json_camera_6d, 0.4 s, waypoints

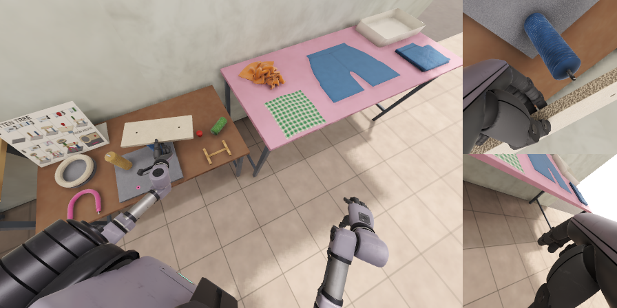R 490 254 666, 24 34 91, 43 -88 22, 96, tips 15 -12 123, 26 105 124, 5 106 125, -16 106 122, -40 102 103. L -379 -64 788, -29 -95 14, 4 -16 -99, 11, tips 15 -43 123, 22 -68 125, 5 -69 124, -12 -43 55, -28 -40 51. Base. Head 28 67. Camera 1629, 0 -40 -92
{"right": {"position": [0.490, 0.254, 0.666], "rotation": [-0.869, -0.338, 0.361, 0.431, -0.876, 0.216], "gripper": 0.096, "thumb": [0.015, -0.012, 0.123], "index": [0.026, 0.105, 0.124], "middle": [0.005, 0.106, 0.125], "ring": [-0.016, 0.106, 0.122], "little": [-0.040, 0.102, 0.103]}, "left": {"position": [-0.379, -0.064, 0.788], "rotation": [-0.957, 0.277, -0.086, 0.043, -0.156, -0.987], "gripper": 0.011, "thumb": [0.015, -0.043, 0.123], "index": [0.022, -0.068, 0.125], "middle": [0.005, -0.069, 0.124], "ring": [-0.012, -0.043, 0.055], "little": [-0.028, -0.040, 0.051]}, "base": [0.000, 0.000, 0.000], "head": [0.490, 1.162]}

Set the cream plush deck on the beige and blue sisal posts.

{"right": {"position": [0.491, 0.254, 0.665], "rotation": [-0.869, -0.339, 0.361, 0.430, -0.877, 0.214], "gripper": 0.096, "thumb": [0.015, -0.012, 0.123], "index": [0.026, 0.105, 0.124], "middle": [0.005, 0.106, 0.125], "ring": [-0.016, 0.106, 0.122], "little": [-0.040, 0.102, 0.103]}, "left": {"position": [-0.378, -0.065, 0.787], "rotation": [-0.957, 0.279, -0.083, 0.043, -0.145, -0.989], "gripper": 0.001, "thumb": [0.021, -0.072, 0.106], "index": [0.021, -0.049, 0.119], "middle": [0.005, -0.059, 0.120], "ring": [-0.012, -0.043, 0.056], "little": [-0.027, -0.039, 0.052]}, "base": [-0.059, 0.052, 0.133], "head": [0.490, 1.163]}
